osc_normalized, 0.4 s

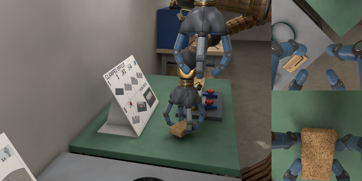R 509 422 868, 1 0 -100, -32 95 0, 71, tips 0 -48 176, 42 14 175, 9 43 176, -42 -10 175. L 439 680 1183, 0 0 -100, 0 -100 0, 60, tips 0 40 179, 40 0 179, 0 -40 179, -39 0 179. Base. Camera 395 1501 1397, 27 -91 -33, -96 -28 -1

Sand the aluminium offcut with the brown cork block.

[-0.017, -0.362, 0.249, 0.007, 0.004, 0.129, 0.43, 0.000, 0.000, 0.000, 0.000, 0.000, 0.000, -0.025, 0.001, -0.006, 0.000, 0.000, 0.000, 0.000, 0.000, 0.000, 0.000, 0.000, 0.000, 0.39, 0.000, 0.000, 0.000, 0.000, 0.000, 0.000, 0.000, 0.000, 0.000, 0.000, 0.000, 0.000, 0.000, 0.000, 0.000]
